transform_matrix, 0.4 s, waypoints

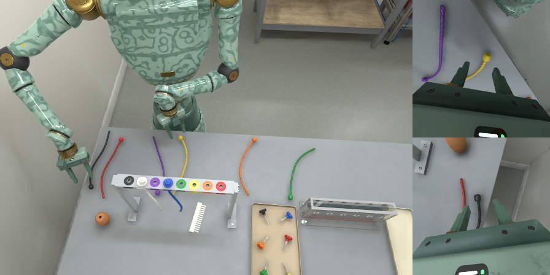R 459 -394 56, 48 13 -87, 25 -97 0, 52. L 305 5 65, 26 13 -96, -43 90 0, 52. Base. Camera 960 49 1109, -51 7 -86, 14 99 0
right matrix: 0.843 0.252 0.475 0.459 0.218 -0.968 0.127 -0.394 0.492 -0.003 -0.871 0.056; gripper: 0.052
left matrix: -0.866 -0.428 0.259 0.305 -0.409 0.904 0.126 0.005 -0.288 0.003 -0.958 0.065; gripper: 0.052
base: 0.000 0.000 0.000

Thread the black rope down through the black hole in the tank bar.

right matrix: 0.843 0.252 0.475 0.459 0.218 -0.968 0.127 -0.394 0.492 -0.004 -0.871 0.056
left matrix: -0.869 -0.421 0.261 0.304 -0.403 0.907 0.122 0.005 -0.288 0.001 -0.958 0.060
